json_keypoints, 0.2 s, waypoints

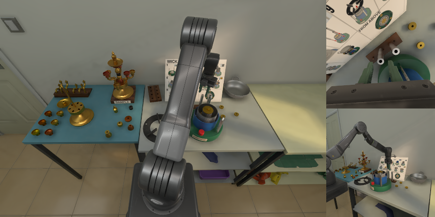R 633 -262 933, 0 0 -100, -58 -82 0, 36. Base. Head 0 48. Camera -89 -1 1575, 67 0 -75, 0 -100 0
{"arm": {"points": [632.3, -262.0, 1052.5, 648.7, -239.6, 932.5, 616.4, -284.9, 932.6]}, "base": [0.0, 0.0, 0.000], "head": [0.001, 0.839]}

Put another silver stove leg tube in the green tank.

{"arm": {"points": [632.2, -261.8, 1022.5, 648.9, -239.7, 902.5, 616.3, -284.8, 902.6]}, "base": [0.1, 0.3, 0.000], "head": [0.002, 0.836]}
